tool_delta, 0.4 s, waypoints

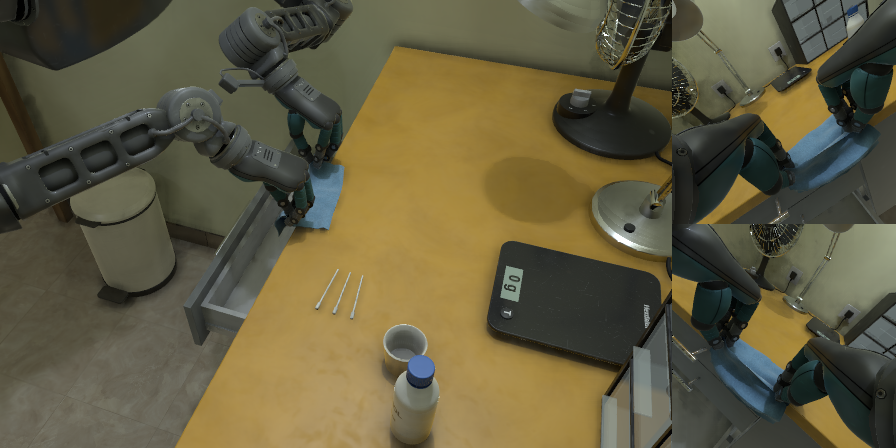R -70 635 667, 11 99 5, 99 -10 -11, 0, tips 15 42 125, 22 49 125, 4 51 126, -13 47 122. L -31 632 780, 8 99 -11, -92 11 38, 0, tips 15 -33 124, 22 -47 124, 4 -45 125, -12 -47 122. Base. Camera 1561, 0 71 70, 100 0 0

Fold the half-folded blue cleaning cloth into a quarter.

R493531508502500500500t501513496i498492497m500496498r500500500 L497469511498500500500t501491497i499506498m499502499r500499500 B500500500
